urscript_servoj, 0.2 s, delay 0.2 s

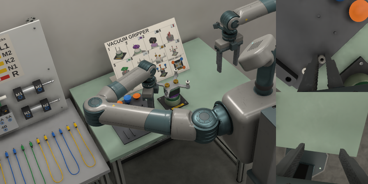R joints 117 32 -96 124 -66 85 -95, 446 -100 178, 0 0 -100, 9 -100 0, 84. L joints 96 59 -97 124 91 -87 -57, 494 297 25, 0 0 -100, 85 -53 0, 17. Torso joints 617. Base. Camera -773 725 1355, 71 -21 -67, -37 -92 -11
servoj([2.0506, 0.5560, -1.6714, 2.1610, -1.1468, 1.4777, -1.6625]) # right
rq_move(88) # right
servoj([1.6764, 1.0231, -1.6951, 2.1660, 1.5967, -1.5103, -0.9887]) # left
rq_move(222) # left
set_torso([0.617])
set_base([0.000, 0.000, 0.0000])

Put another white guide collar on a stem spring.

servoj([1.8085, 0.9325, -1.6191, 2.0821, 1.7636, -1.6245, -0.9761]) # left
rq_move(255) # left
set_base([0.000, 0.000, 0.0003])
